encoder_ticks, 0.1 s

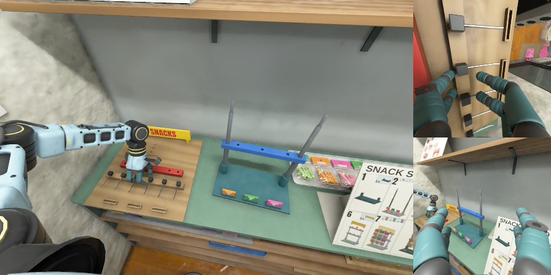R joints 53 137 -88 127 28 59 141, 331 -378 383, 74 67 -5, 67 -74 0, 112, tips 19 -66 131, 19 66 131, -19 66 131, -19 -66 131. L joints 73 68 -104 88 96 -82 28, 354 394 52, -41 -6 -91, -90 -15 42, 36, tips 19 -2 126, 19 -54 132, -19 -54 131, -19 -3 123. Torso joints 784. Base. Head 20 46. Camera 128 28 665, 65 24 -72, 34 -94 0
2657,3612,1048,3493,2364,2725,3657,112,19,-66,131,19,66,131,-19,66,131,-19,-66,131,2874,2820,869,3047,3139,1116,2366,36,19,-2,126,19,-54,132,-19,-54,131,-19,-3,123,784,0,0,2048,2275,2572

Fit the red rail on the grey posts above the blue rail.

2657,3612,1048,3493,2364,2724,3657,112,19,-66,131,19,66,131,-19,66,131,-19,-66,131,2882,2820,875,3042,3144,1099,2363,29,19,-3,126,19,-46,132,-19,-52,132,-19,-3,122,784,0,0,2048,2275,2572
